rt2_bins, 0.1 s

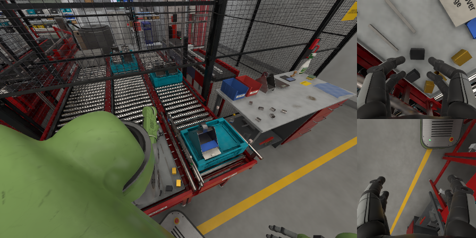R 354 -291 171, 0 0 -100, 0 100 0, 126, tips 18 -74 147, 18 74 147, -18 74 147, -18 -74 147. L 381 585 66, 0 0 -100, -34 94 0, 47, tips 19 32 147, 18 -31 147, -18 -32 147, -18 32 147. Base. Head 43 46. Camera 91 57 847, 51 47 -72, 68 -73 0

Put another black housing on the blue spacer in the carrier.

0 128 128 128 128 128 128 0 128 128 128 128 128 128 128 128 128 128 128 128 128 128 122 128 128 128 159 128 128 128 128 128 128 128 128 128 128 128 128 128 128 128 128 128
